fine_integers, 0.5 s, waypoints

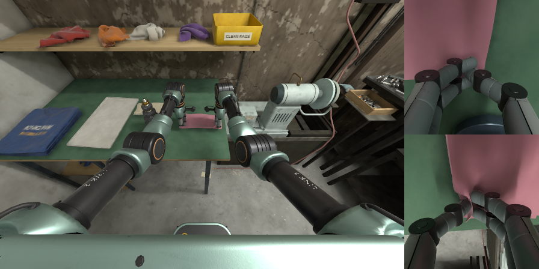R 664 -92 799, 2 1 -100, 100 -2 2, 0, tips 0 -9 147, 12 6 148, -12 8 147. L 669 116 798, 1 -1 -100, -100 3 -1, 0, tips 0 -1 144, 12 -1 146, -12 -1 145. Base. Head 0 52. Camera 131 0 1385, 62 0 -79, 0 -100 0
66440,-9225,79936,22444,21894,401,0,0,-891,14686,1151,620,14805,-1152,759,14737,66891,11586,79776,21902,-22461,250,0,0,-103,14402,1152,-112,14582,-1151,-94,14533,0,0,0,9,9004

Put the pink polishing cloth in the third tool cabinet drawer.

66306,-9273,79721,22484,21928,627,0,0,1622,13304,1152,-1380,13808,-1151,-954,13883,66910,11581,80309,21914,-22475,513,13,0,647,14254,1151,-812,14481,-1151,-894,14484,25,-3,-11,72,9011
